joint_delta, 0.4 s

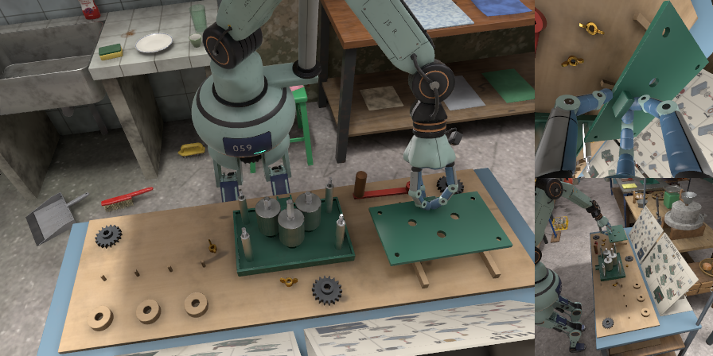R joints -44 30 97 -41 34 74, 471 361 128, 42 2 -91, 91 0 42, 19, tips 0 -27 146, 7 11 142, -7 11 143. Torso joints 277. Base. Camera 954 20 795, -68 2 -74, 11 99 -8

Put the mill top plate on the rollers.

R533368594537514429485t500522491i486485488m514485488
